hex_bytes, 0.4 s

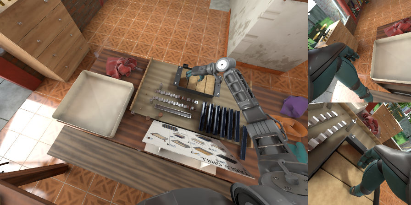R 273 652 441, 5 99 15, -95 0 30, 61, tips 15 8 124, 23 84 126, 7 85 125, -10 40 62. L -528 336 73, 0 100 0, 26 0 -97, 96, tips 15 12 123, 21 -106 124, 4 -106 125, -13 -107 122. Base. Head -15 68. Camera 1562, 0 93 37, 100 0 0

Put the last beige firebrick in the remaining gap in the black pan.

8008008008008008005CE8008008008037E0802800800800800807816800800800800800800000800800800800800800800800800800800800800800800800800
